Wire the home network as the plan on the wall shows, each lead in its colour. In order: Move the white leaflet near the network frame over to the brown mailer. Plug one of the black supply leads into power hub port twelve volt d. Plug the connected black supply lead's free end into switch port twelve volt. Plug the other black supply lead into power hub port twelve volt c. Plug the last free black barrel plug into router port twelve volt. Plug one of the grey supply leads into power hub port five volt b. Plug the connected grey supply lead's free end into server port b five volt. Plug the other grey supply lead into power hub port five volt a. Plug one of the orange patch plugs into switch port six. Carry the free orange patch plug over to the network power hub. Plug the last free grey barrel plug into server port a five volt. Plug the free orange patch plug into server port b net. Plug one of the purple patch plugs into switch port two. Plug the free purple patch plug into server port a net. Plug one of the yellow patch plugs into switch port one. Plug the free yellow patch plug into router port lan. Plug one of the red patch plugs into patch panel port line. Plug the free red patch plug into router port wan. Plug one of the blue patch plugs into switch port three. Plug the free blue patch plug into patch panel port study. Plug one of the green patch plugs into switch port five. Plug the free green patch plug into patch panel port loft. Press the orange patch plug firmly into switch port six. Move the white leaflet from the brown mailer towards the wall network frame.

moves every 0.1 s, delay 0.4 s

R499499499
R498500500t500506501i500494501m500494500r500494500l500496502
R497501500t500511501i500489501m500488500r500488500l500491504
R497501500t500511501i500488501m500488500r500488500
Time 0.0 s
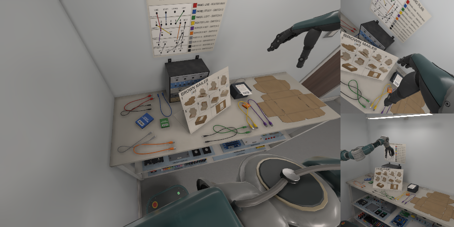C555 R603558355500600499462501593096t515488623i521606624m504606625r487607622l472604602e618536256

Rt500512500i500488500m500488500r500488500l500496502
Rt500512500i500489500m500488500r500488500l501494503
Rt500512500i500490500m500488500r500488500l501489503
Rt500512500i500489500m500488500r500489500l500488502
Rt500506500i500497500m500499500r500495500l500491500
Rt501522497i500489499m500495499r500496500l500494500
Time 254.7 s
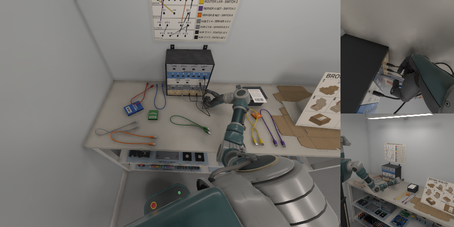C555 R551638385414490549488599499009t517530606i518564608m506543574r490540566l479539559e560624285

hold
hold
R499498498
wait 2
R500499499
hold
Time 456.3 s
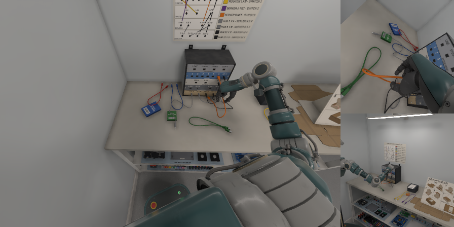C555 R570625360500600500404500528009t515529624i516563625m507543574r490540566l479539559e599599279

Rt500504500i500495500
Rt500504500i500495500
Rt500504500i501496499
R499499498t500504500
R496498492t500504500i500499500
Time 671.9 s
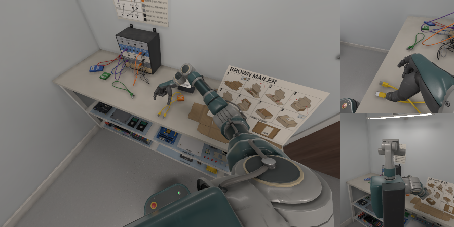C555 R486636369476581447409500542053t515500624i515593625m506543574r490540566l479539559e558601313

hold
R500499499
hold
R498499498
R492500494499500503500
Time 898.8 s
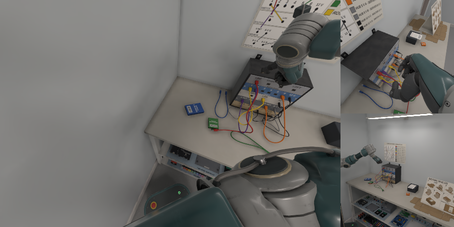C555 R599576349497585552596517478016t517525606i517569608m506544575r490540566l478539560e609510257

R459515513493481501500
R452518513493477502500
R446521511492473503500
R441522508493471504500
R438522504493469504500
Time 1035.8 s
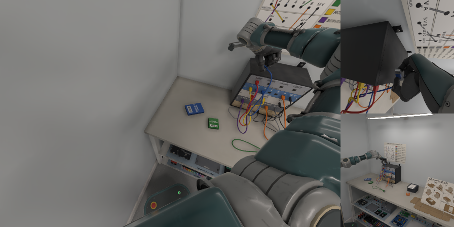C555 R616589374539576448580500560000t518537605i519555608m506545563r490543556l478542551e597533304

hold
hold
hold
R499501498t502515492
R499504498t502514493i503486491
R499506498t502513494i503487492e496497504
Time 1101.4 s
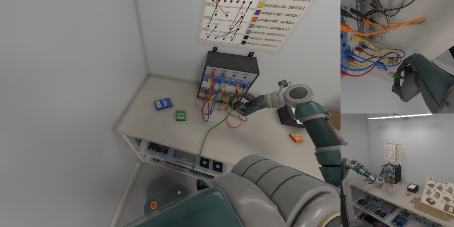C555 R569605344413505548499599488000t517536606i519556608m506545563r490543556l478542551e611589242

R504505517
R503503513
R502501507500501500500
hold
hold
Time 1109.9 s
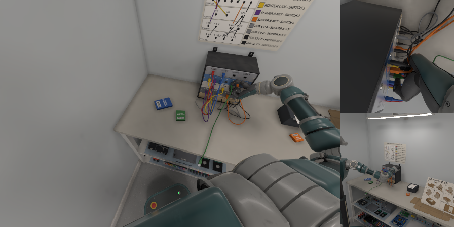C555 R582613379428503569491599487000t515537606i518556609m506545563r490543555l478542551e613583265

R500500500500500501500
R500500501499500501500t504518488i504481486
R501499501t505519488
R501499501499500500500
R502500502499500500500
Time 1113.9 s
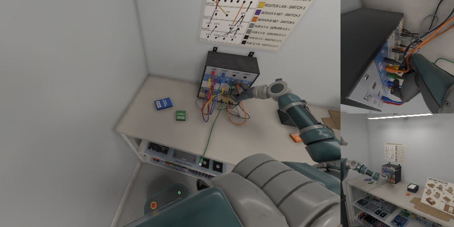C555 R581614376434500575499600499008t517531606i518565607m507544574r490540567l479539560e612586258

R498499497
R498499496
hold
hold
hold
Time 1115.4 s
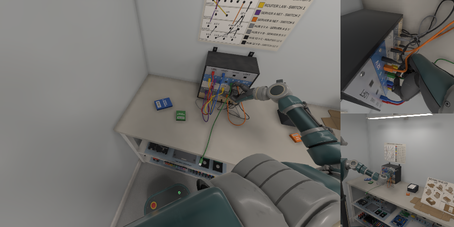C555 R581614375435500576500600500000t517536606i519555608m507544574r490540566l479539560e612586256

R502498506497500501500t501505499
R503499508497500501500t501505497i501494496r500500499l500500499
R503499509t502515490i503485489m500500497r500500497l500500498
R503498510498501500500t504523483i505478482l501500497
R503497510t505525481i506476480m500500497r500500497
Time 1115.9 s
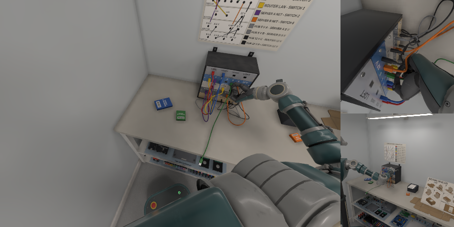C555 R581614376435501576499600497000t517539607i519552609m507544574r490540566l479539560e613586257

R501497511499501501500m500500497r500500497l501501498
R499498510i506477480m500500497r500500497l501500498
R499499511500500500500m500500497r500500497l500500498
R500499512500500500500m500500497r500500497l500500498
R502499512m500500497l500500498
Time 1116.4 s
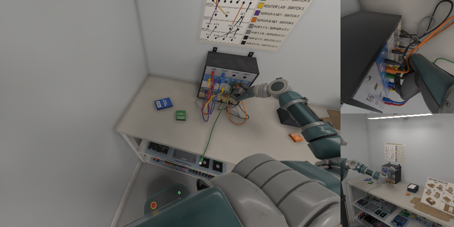C555 R583614378435504576498600493000t517540606i519552608m507544570r490540563l479540557e613584261

R503499513500500500500m500500497r500501497l500501498
R503498514m500500497l500501498
R503498515500501500500i506477481m500501498
R501498516r500501499l500501499
R501499515502501500500l500501499
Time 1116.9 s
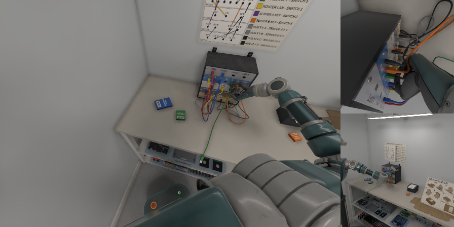C555 R583614379434504575497600492000t517540606i519552608m507544565r490540559l479540553e614583264

R500499512506500499500r499501499
R500499510508500498500r499501499
R499499507507500498500r500502499
R499498506t504522485i505480484r500501500
Rt502510493i502491493m500498503r500500503l500499501
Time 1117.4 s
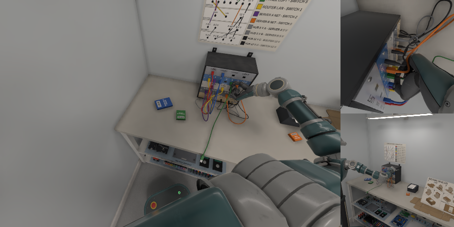C555 R583614380435505576498600492000t517540606i519552607m507545563r490541557l478542551e614583265

Rt501496500i500506499m499500506r500498509l500499504
Rt500490502i498512501m499500506r500499506l501498505
Rt500489503i498513502m500500506r500499503
Rt501489504i498513504m500501504r500500503l500500502
Rt501497500i498511504m500500502r500500504l500500502
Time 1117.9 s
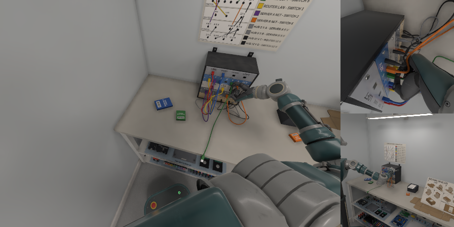C555 R582614378435501576500600499000t517539605i519552607m507543565r490542558l478541552e613586260

Rt500501499i499505501m500500502r500500504
R500500495m500499502r500499504l500500502
R504500488i499500500
R507500481i500498500
R507500476i500497500r500500499l501499501
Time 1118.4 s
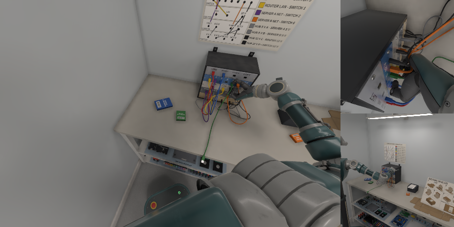C555 R582614379435500576500600499013t518529607i517568608m506544572r490541566l478540557e612585259

R504499480i500497500r500500498
R501499489i500497499
Rr500500498
hold
Ri500499500
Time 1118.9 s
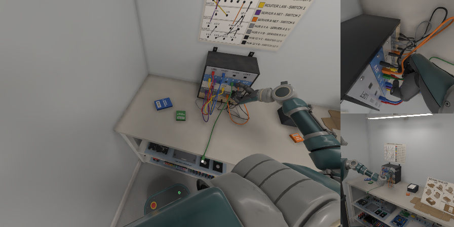C555 R585614371435500576500600499010t517530606i517567609m506543574r490540568l479539559e612588253

hold
hold
hold
R497498491t500496500i500503500
R496496481e500500482
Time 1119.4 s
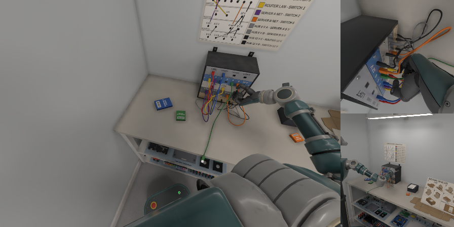C555 R585614370435500576500600499009t517530606i518564608m506543574r490540566l479539559e612588250

R494494470
R493491465
R493487461
R493482460e487513465
R492481458e480522465
R491483458501499500500e477524467
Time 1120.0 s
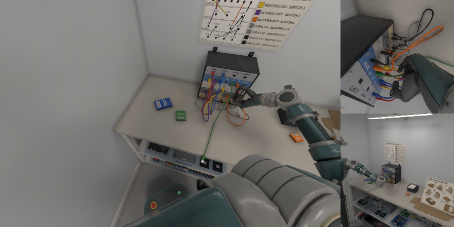C555 R584613364435500576500600499014t517527606i518567608m506543574r490540566l479539559e611588244

R492490465504493497500e482516475
R494496475507487495500
R496501484509484494500
R497502488509484494500
R496503490509483494500
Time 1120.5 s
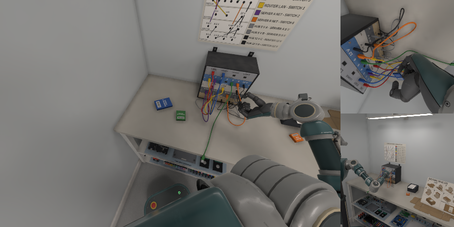C555 R581604343435500576500600500014t517526606i518567608m506543574r490540566l479539559e604595226

R496503490509483494500
R495505489509483494500
R494505487509484493500
R493506486509484493500
R493506486509484493500
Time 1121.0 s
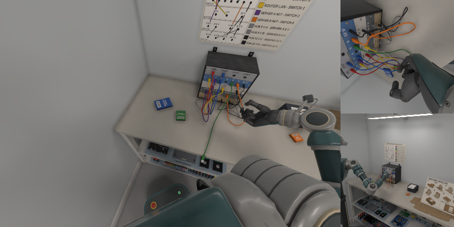C555 R578604333418498557508599515014t517526606i518567608m506543574r490540566l479539559e600599222

R493507486509483494500
R492507486509483494500
R491508487509484493500
R490508487509484493500
R489508488509483493500
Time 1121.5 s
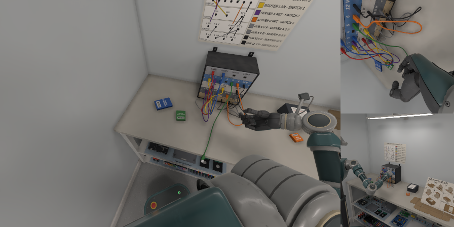C555 R575607326405501531512593534014t517526606i518567608m506543574r490540566l479539559e599600222

R489508489509483494500
R489508491510484495500
R489508492511485496500
R490507493511485496500
R490507493511485496500
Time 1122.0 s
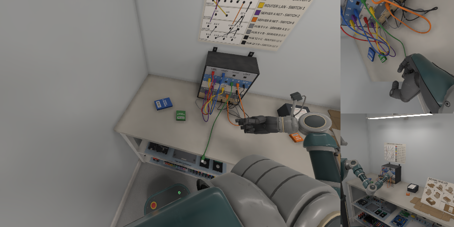C555 R571611318400509503509585552014t517526606i518567608m506543574r490540566l479539559e599601223

R489507494512484497500
R488507494512484497500
R488508494512484497500e504497505
R487508494512485497500
R486509493511485497500
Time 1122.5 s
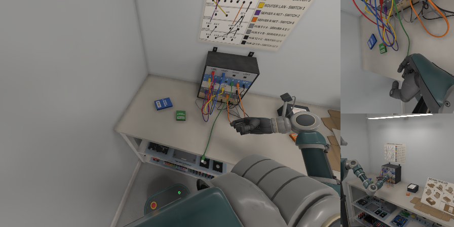C555 R566616313404519478499573568014t517526606i518567608m506543574r490540566l479539559e598603225

R485510493511485496500
R485510493512484496500
R485510493512484497500
R485509492512485497500
R484510492512485497500
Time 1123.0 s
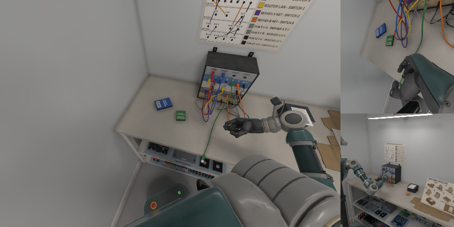C555 R561621309414530458481558579014t517526606i518567608m506543574r490540566l479539559e598604228

R484510492512485497500
R485510492511485497500
R485510492511485497500
R485510492512484497500
R484509492512484497500
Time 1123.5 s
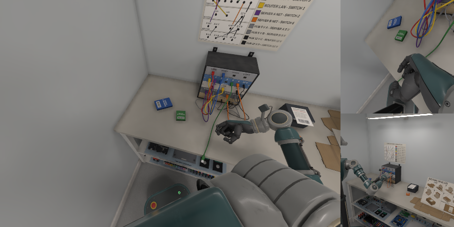C555 R554626304430545444461542582014t517526606i518567608m506543574r490540566l479539559e597606230

R485509491512485497500
R487508492512485497500
R490506494512485498500
R492505497512485500500
R495505498512485501500
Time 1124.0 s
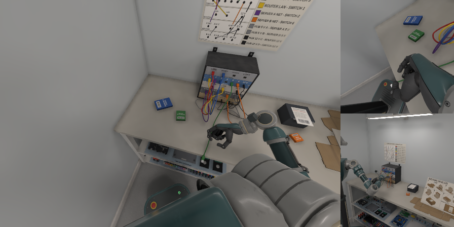C555 R547632300449560438441528576014t517526606i518567608m506543574r490540566l479539559e597608232

R497505499512485502500
R498505499512484502500
R498505499512484503500
R498507499511485502500
R498515499507490501500
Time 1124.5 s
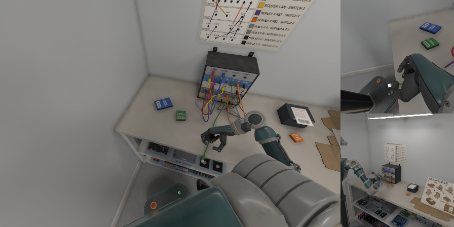C555 R544636297467574442423514562014t517526606i518567608m506543574r490540566l479539559e596609233

R499522499
R499523499
R500518500
R499510500501500500500
hold
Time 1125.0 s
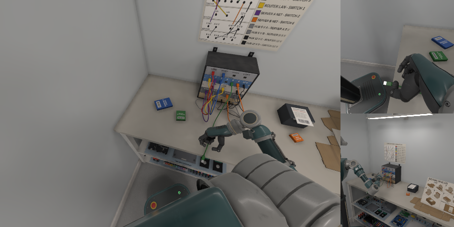C555 R543641297478584450409501542014t517526606i518567608m506543574r490540566l479539559e596609236

R499500499
hold
R499500499t500501500
R498502497504499501500
R497504494509498501500
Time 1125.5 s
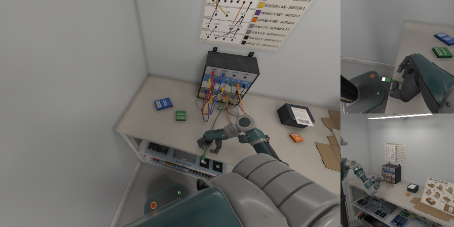C555 R543648297478584451409500541014t517526606i518567608m506543574r490540566l479539559e595611235

R497505492514497502500
R497506491517496502500
R497507490518496502500
R496508491517496502500
R496510493511498501500
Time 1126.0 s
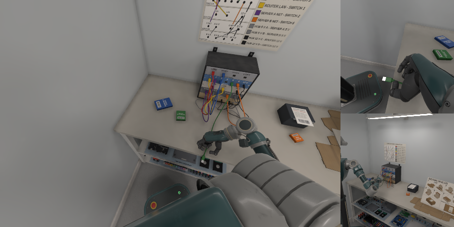C555 R543649296478588457408496539014t517527606i518567608m506543574r490540566l479539559e594611232

R496511495505499500500
R497510497
R498508498
hold
R499501500
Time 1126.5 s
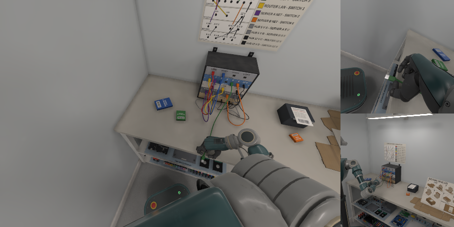C555 R541654293476595480407484532013t517527606i518567608m506543574r490540566l479539559e588611219

R499500500
hold
hold
hold
R499500501
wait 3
R499502499504500503500
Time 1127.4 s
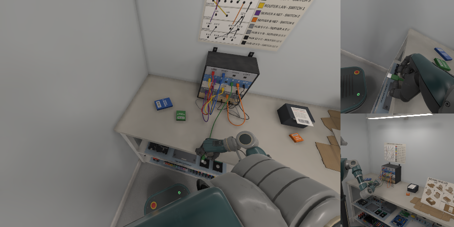C555 R541657293477595480407484532013t517527606i518567608m506543574r490540566l479539559e587612218

R498505498507501506500
R498506497509502507500
R498506498509502506500
R499504499
Rt499499500
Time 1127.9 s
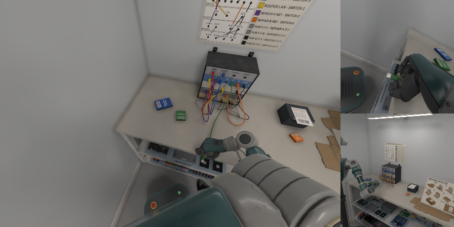C555 R541657293475595482407482531013t517527606i518567608m506543574r490540566l479539559e586612217

R499500500500500500500
R499500500
Rt499502500i500497500
Rt500505500i500495500
Ri500495500
Ri501495500
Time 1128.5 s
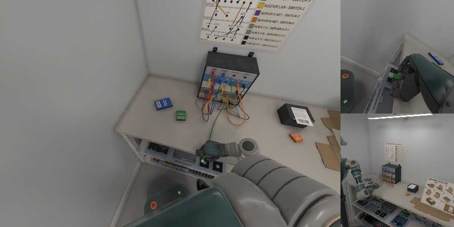C555 R540659292467594493409471531014t518527606i518567608m506543574r490540566l479539559e581613212

Ri501495500
Rt500502500i501495500
Rt499503500i500495500
Rt499500500i500499499
Rt500506497i501493496m500500499r500500499l500500499
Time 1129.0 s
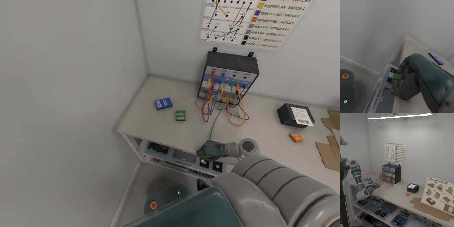C555 R540659292467594493410471531007t518531606i518562608m506543574r490540566l479539559e581613212

Rt502513492i503487491m500500497r500500497l500500497
Rt502517490i504483489
Rt501513493i503487492m500500497r500500497l501501497
Rt500508496i502491495m500500497r500500497
Rt500506497i502492496m500500497r500500497l501501498
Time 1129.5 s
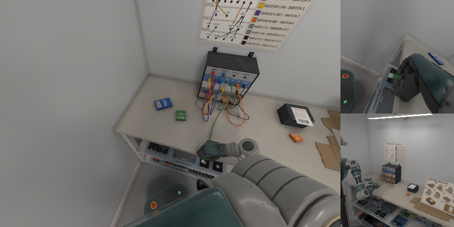C555 R540659292467594493410471531003t518533606i518558608m506543574r490540566l479539559e581613212

Ri502492495m500500497r500500497l500500498
Rm500500497r500500497l500500498
hold
R499499500m500500497r500501498l500501498
R499495500
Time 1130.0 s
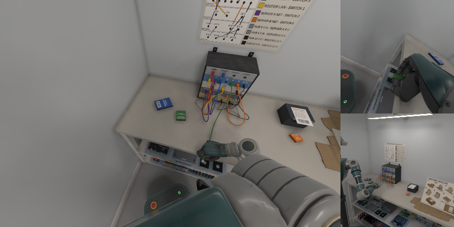C555 R540659292467594493409471531002t518533606i519558608m506543569r490540561l479540555e581613212

R499489500
R499481500m500501499r499501499l500501499e502498500
R498476499500501501500
R497472497497505503500
R497470495493511506500m500501499r500502499
